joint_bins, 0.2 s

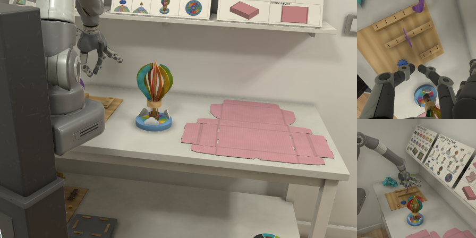R joints -32 20 -1 115 -1 35 23, 519 291 196, 19 18 -97, 98 -14 16, 6, tips 0 -16 176, 30 124 156, 0 13 178, -30 125 157. Torso joints 780. Base. Camera -609 -752 666, 80 45 -41, 51 -86 5

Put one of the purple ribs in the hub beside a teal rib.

147 141 149 114 133 140 71 10 128 128 128 128 128 128 128 128 128 128 128 128 128 128 128 128
